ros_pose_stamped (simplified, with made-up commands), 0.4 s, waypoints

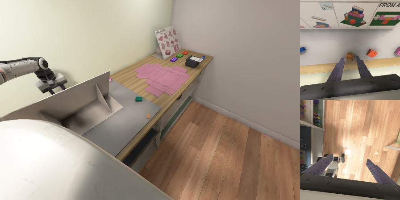R 330 -361 307, 0 0 -100, -16 -99 0, 128. L 287 782 61, 0 12 -99, -99 10 1, 44. Base. Head 30 46. Camera 140 40 563, 60 35 -72, 50 -87 0
right_pose: {position: {x: 0.3305, y: -0.3614, z: 0.3065}, orientation: {x: 0.997, y: -0.083, z: -0.001, w: 0.000}}
right_gripper: {position: 0.1280}
left_pose: {position: {x: 0.2867, y: 0.7820, z: 0.0609}, orientation: {x: -0.668, y: 0.742, z: 0.041, w: 0.040}}
left_gripper: {position: 0.0436}
base: {forward: 0.0000, left: 0.0000, turn_left: 0.000}
head: {pan: 0.522, tilt: 0.801}

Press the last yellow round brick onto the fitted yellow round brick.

right_pose: {position: {x: 0.3303, y: -0.3615, z: 0.3065}, orientation: {x: 0.997, y: -0.083, z: -0.001, w: 0.000}}
left_pose: {position: {x: 0.2865, y: 0.7840, z: 0.0582}, orientation: {x: -0.669, y: 0.741, z: 0.043, w: 0.043}}
head: {pan: 0.520, tilt: 0.801}
